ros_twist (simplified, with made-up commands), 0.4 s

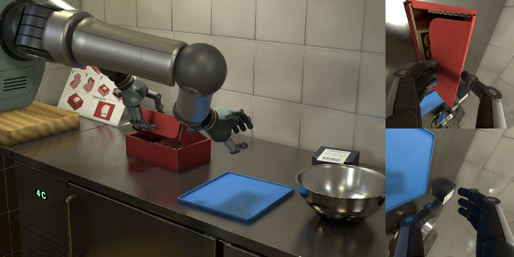R 601 -358 167, 88 -7 -47, 45 44 78, 33, tips 0 -26 145, 23 24 146, 0 24 147, -23 24 146. L 634 13 145, 55 -24 -80, 82 -3 57, 45, tips 0 31 145, 23 -34 147, 0 -31 146, -23 -31 146. Base. Camera -647 -1256 632, 73 63 -28, 65 -76 0

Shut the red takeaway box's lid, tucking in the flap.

right_twist: {linear: {x: 0.068, y: -0.109, z: 0.001}, angular: {x: 0.49, y: 0.08, z: -0.48}}
right_gripper: {position: 0.033}
right_thumb: {thumb_x: 0.000, thumb_y: 0.000, thumb_z: 0.000}
right_index: {index_x: 0.000, index_y: 0.000, index_z: 0.000}
right_middle: {middle_x: 0.000, middle_y: 0.000, middle_z: 0.000}
right_ring: {ring_x: 0.000, ring_y: 0.000, ring_z: 0.000}
left_twist: {linear: {x: 0.005, y: -0.001, z: -0.012}, angular: {x: 0.02, y: -0.35, z: 0.02}}
left_gripper: {position: 0.025}
left_thumb: {thumb_x: 0.000, thumb_y: -0.006, thumb_z: -0.002}
left_index: {index_x: 0.000, index_y: 0.005, index_z: -0.001}
left_middle: {middle_x: 0.000, middle_y: 0.003, middle_z: 0.000}
left_ring: {ring_x: 0.000, ring_y: 0.003, ring_z: 0.000}
cmd_vel: {linear: {x: 0.000, y: 0.000}, angular: {z: 0.000}}
